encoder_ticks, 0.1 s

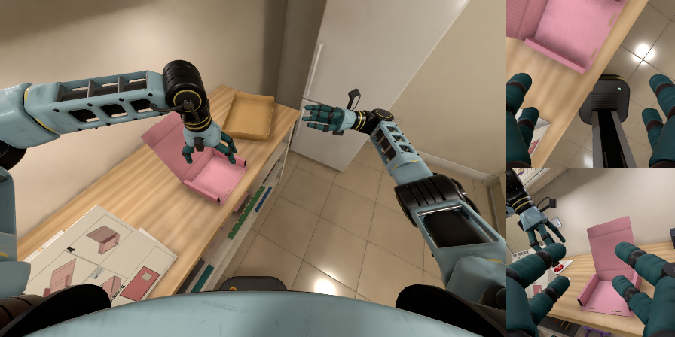R joints 52 30 -33 40 138 -92 17, 591 -184 313, 4 100 8, 93 -1 -37, 44, tips 18 -30 131, 19 30 131, -19 30 131, -19 -30 131. L joints 99 42 -94 113 -91 86 -19, 453 116 288, 14 0 -99, -1 -100 0, 107, tips 19 62 131, 19 -62 131, -19 -61 131, -19 61 131. Torso joints 847. Base. Head 0 54. Camera 129 -4 676, 58 0 -82, 0 -100 0
2643,2385,1676,2503,3615,997,2243,44,18,-30,131,19,30,131,-19,30,131,-19,-30,131,3173,2525,979,3335,1011,3030,1828,107,19,62,131,19,-62,131,-19,-61,131,-19,61,131,847,0,0,2048,2049,2667

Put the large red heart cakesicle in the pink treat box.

2646,2384,1676,2497,3614,994,2242,43,18,-30,132,19,30,131,-19,30,132,-19,-30,132,3173,2677,982,3371,1017,3043,1773,102,19,60,131,19,-60,131,-19,-58,131,-19,58,131,847,0,0,2048,2049,2667
